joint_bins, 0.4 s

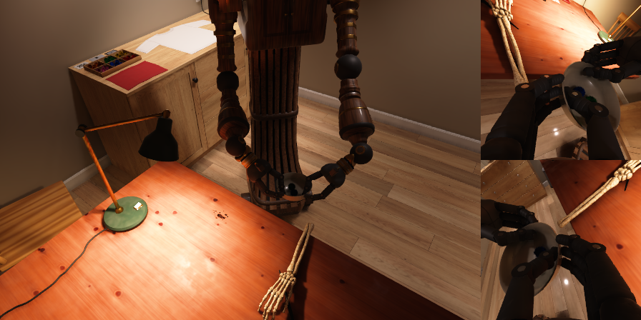R joints 9 3 72 -125 48 -136, 633 -125 88, 60 58 -55, 49 -81 -33, 0, tips 0 -9 144, 23 2 144, 0 6 146, -23 3 145. L joints 37 -6 26 64 -60 10, 654 -28 86, 22 -84 -50, -83 -44 36, 0, tips 0 8 144, 23 -4 145, 0 -7 146, -23 -2 144. Torso joints 884. Camera 1412 -308 955, -75 5 -66, 12 99 -6

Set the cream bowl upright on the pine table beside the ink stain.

127 128 129 128 128 128 0 128 128 128 128 128 128 128 128 128 128 128 128 126 128 132 127 127 130 5 128 147 138 128 118 132 128 112 134 128 115 134 128
